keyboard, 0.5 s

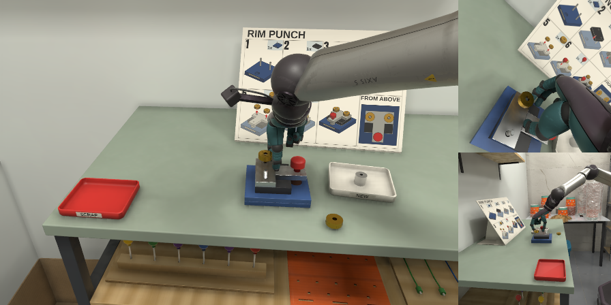R 94 376 621, 0 100 0, 8 0 100, 33, tips 15 23 124, 23 74 126, 6 70 125, -10 40 66, -21 39 59. Camera 444, 0 50 86, 100 1 0

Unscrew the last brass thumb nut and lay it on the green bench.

> a25 w15 x3 index 0 -2 -1 middle 0 -1 0
